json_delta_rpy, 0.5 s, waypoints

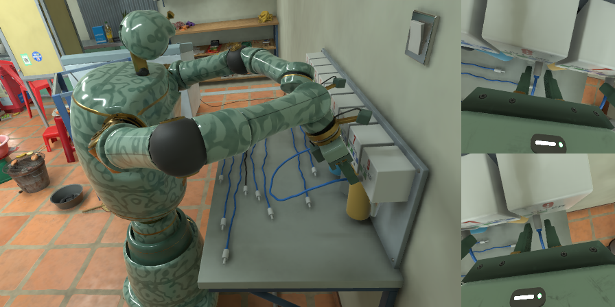R 640 -262 231, 49 -1 -87, 0 -100 1, 26. L 642 -97 231, 50 0 -87, 0 -100 0, 26. Base. Camera 439 -826 664, -11 84 -53, 99 6 -11

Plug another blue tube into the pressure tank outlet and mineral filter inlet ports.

{"right": {"position": {"x": -66.9, "y": 21.0, "z": 35.3}, "rotation": {"roll": -0.1, "pitch": -0.4, "yaw": -12.1}}, "left": {"position": {"x": -34.0, "y": 75.8, "z": 30.9}, "rotation": {"roll": 0.4, "pitch": 0.2, "yaw": 12.1}}, "base": {"forward": 0.1, "left": 0.0, "turn_left": 0.0}}
